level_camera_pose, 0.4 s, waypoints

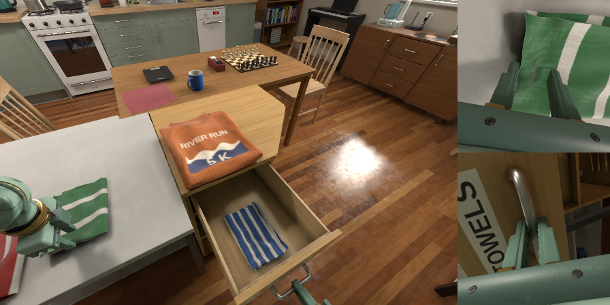R 195 650 94, -42 36 84, 17 93 -31, 12. L -410 492 176, -5 99 10, -44 -11 89, 35. Base. Head 0 46. Camera 1285, 0 72 70, 100 0 0
R549663274458536584517593469012 L398623294495599510456489589035 B500500500 E500500

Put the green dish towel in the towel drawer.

R549662274459535584516594469006 L399623293496600508456491590063
